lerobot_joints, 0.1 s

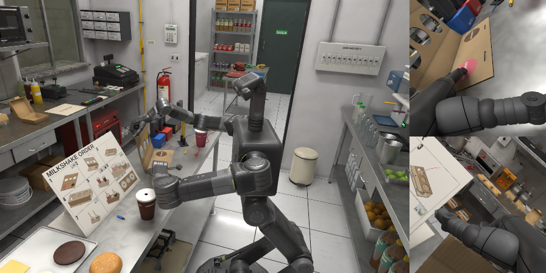R joints 66 49 -42 103 47 -78 34, 583 -267 1080, 24 2 -97, 97 7 24, 0, tips 99 52 83, 21 45 117, 5 44 116, -10 39 69, -20 38 63. L joints 79 8 -100 83 68 -32 14, 452 -161 853, 6 -13 -99, -33 93 -15, 96, tips 115 7 57, 27 -144 96, 7 -155 100, -16 -146 97, -38 -124 84. Torso joints 303. Base. Camera 221 1054 1709, 0 -91 -42, -100 -1 4
{"right_j1.pos": 65.9, "right_j2.pos": 48.5, "right_j3.pos": -41.9, "right_j4.pos": 102.7, "right_j5.pos": 47.5, "right_j6.pos": -78.3, "right_j7.pos": 34.0, "right_grip.pos": 0, "right_thumb_x.pos": 98.6, "right_thumb_y.pos": 51.7, "right_thumb_z.pos": 83.0, "right_index_x.pos": 21.0, "right_index_y.pos": 45.0, "right_index_z.pos": 116.8, "right_middle_x.pos": 5.2, "right_middle_y.pos": 44.4, "right_middle_z.pos": 116.2, "right_ring_x.pos": -10.2, "right_ring_y.pos": 39.5, "right_ring_z.pos": 68.8, "right_little_x.pos": -20.4, "right_little_y.pos": 38.2, "right_little_z.pos": 62.7, "left_j1.pos": 78.8, "left_j2.pos": 8.3, "left_j3.pos": -100.3, "left_j4.pos": 83.4, "left_j5.pos": 67.8, "left_j6.pos": -31.9, "left_j7.pos": 13.6, "left_grip.pos": 100, "left_thumb_x.pos": 115.5, "left_thumb_y.pos": 7.4, "left_thumb_z.pos": 57.1, "left_index_x.pos": 27.4, "left_index_y.pos": -143.8, "left_index_z.pos": 96.3, "left_middle_x.pos": 7.5, "left_middle_y.pos": -155.3, "left_middle_z.pos": 99.6, "left_ring_x.pos": -15.6, "left_ring_y.pos": -145.7, "left_ring_z.pos": 97.0, "left_little_x.pos": -38.2, "left_little_y.pos": -123.7, "left_little_z.pos": 84.3, "t1.pos": 303.0, "forward.pos": 0.0, "left.pos": 0.0, "turn_left.pos": 0.0}

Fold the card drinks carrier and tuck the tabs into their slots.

{"right_j1.pos": 65.9, "right_j2.pos": 48.6, "right_j3.pos": -41.8, "right_j4.pos": 102.7, "right_j5.pos": 47.5, "right_j6.pos": -78.3, "right_j7.pos": 34.0, "right_grip.pos": 0, "right_thumb_x.pos": 98.7, "right_thumb_y.pos": 51.8, "right_thumb_z.pos": 83.3, "right_index_x.pos": 21.0, "right_index_y.pos": 45.0, "right_index_z.pos": 115.9, "right_middle_x.pos": 5.2, "right_middle_y.pos": 44.2, "right_middle_z.pos": 116.0, "right_ring_x.pos": -10.3, "right_ring_y.pos": 39.5, "right_ring_z.pos": 68.5, "right_little_x.pos": -21.1, "right_little_y.pos": 37.7, "right_little_z.pos": 62.6, "left_j1.pos": 79.2, "left_j2.pos": 7.2, "left_j3.pos": -101.2, "left_j4.pos": 82.3, "left_j5.pos": 70.0, "left_j6.pos": -33.8, "left_j7.pos": 12.2, "left_grip.pos": 100, "left_thumb_x.pos": 115.4, "left_thumb_y.pos": 8.3, "left_thumb_z.pos": 57.1, "left_index_x.pos": 25.4, "left_index_y.pos": -138.8, "left_index_z.pos": 102.3, "left_middle_x.pos": 14.5, "left_middle_y.pos": -141.3, "left_middle_z.pos": 113.6, "left_ring_x.pos": -19.6, "left_ring_y.pos": -142.7, "left_ring_z.pos": 99.0, "left_little_x.pos": -38.2, "left_little_y.pos": -123.6, "left_little_z.pos": 84.4, "t1.pos": 302.7, "forward.pos": -0.1, "left.pos": 0.0, "turn_left.pos": 0.0}
